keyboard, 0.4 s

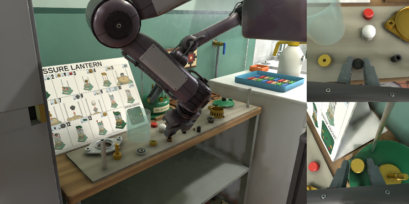R -10 344 1030, -57 81 -14, -24 0 97, 34. L 60 388 785, -32 81 49, 84 0 54, 20. Base. Camera 433, 0 33 94, 100 0 0

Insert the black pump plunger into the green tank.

R> a1 s1 e19 x14 L> x5
